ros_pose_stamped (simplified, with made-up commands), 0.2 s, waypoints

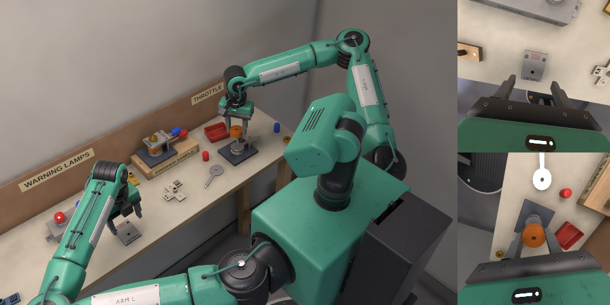R 563 -168 114, 0 0 -100, 86 51 0, 47. L 514 315 68, 1 -1 -100, 4 -100 1, 76. Base. Camera -247 549 1041, 55 -46 -69, -66 -75 -2
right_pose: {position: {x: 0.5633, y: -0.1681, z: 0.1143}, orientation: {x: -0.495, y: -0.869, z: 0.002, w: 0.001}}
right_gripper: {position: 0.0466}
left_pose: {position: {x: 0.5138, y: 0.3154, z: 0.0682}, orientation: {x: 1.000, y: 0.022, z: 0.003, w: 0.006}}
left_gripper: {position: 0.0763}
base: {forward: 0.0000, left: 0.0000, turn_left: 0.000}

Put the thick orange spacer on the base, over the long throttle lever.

right_pose: {position: {x: 0.5648, y: -0.1715, z: 0.1106}, orientation: {x: -0.495, y: -0.869, z: 0.007, w: 0.009}}
right_gripper: {position: 0.0366}
left_pose: {position: {x: 0.5137, y: 0.3153, z: 0.0682}, orientation: {x: 1.000, y: 0.022, z: 0.002, w: 0.006}}
base: {forward: 0.0001, left: 0.0001, turn_left: 0.000}
